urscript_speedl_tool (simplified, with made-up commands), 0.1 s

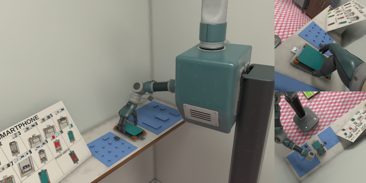R -81 744 1173, -1 100 -1, -71 -2 -70, 79, tips 16 -1 124, 24 93 125, 6 93 126, -10 42 57, -22 41 51. Base. Camera 1630, -2 41 91, 100 5 0

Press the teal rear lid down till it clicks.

speedl(in_tool([0.000, 0.000, 0.000, 0.00, 0.00, 0.00]), a=5)
rq_move(48)
set_thumb([0.000, 0.000, 0.000])
set_index([0.000, 0.000, 0.000])
set_middle([0.000, 0.000, 0.000])
set_ring([0.000, -0.004, 0.017])
set_little([0.005, -0.006, 0.016])
set_base([0.000, 0.000, 0.00])
